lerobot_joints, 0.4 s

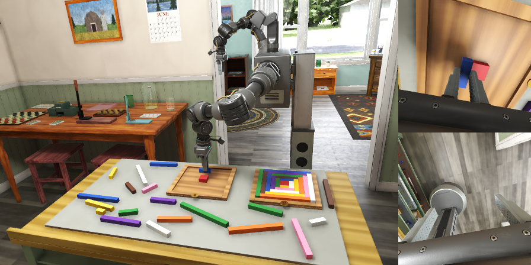R joints -24 139 38 123 -65 37 158, 415 -350 397, 0 0 -100, 0 -100 0, 110. L joints 53 78 -70 120 -80 -14 130, 340 478 74, 0 0 -100, 0 100 0, 18. Torso joints 742. Base. Camera -16 1641 711, 29 -89 -35, -96 -28 -8
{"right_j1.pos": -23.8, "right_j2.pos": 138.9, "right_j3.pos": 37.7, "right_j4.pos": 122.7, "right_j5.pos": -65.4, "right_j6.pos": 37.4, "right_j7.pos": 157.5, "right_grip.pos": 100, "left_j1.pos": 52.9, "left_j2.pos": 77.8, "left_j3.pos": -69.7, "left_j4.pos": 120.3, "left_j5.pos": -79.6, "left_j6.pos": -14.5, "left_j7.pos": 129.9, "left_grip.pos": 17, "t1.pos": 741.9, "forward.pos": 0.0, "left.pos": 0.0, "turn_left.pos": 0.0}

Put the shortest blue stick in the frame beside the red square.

{"right_j1.pos": -23.8, "right_j2.pos": 138.9, "right_j3.pos": 37.7, "right_j4.pos": 122.7, "right_j5.pos": -65.4, "right_j6.pos": 37.4, "right_j7.pos": 157.5, "right_grip.pos": 100, "left_j1.pos": 52.1, "left_j2.pos": 78.2, "left_j3.pos": -70.0, "left_j4.pos": 120.1, "left_j5.pos": -78.6, "left_j6.pos": -14.6, "left_j7.pos": 129.7, "left_grip.pos": 10, "t1.pos": 741.9, "forward.pos": 0.0, "left.pos": 0.0, "turn_left.pos": 0.0}
